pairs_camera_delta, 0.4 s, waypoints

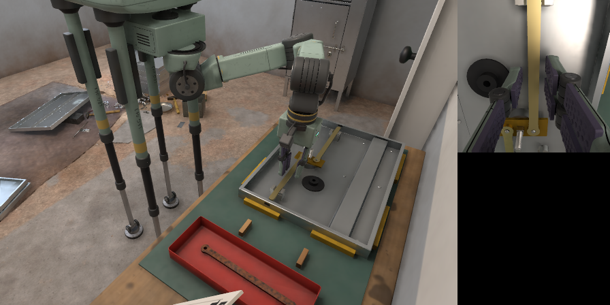R 158 40 742, -1 79 61, -83 -35 43, 25. Base. Camera 1346, 1 -79 -61

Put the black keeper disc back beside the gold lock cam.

position x=+19 y=-12 z=-17 rotation rx=+0.0 ry=-3.7 rz=-2.9 grip=+15 | base forward=+0 left=+0 turn_left=+0.0
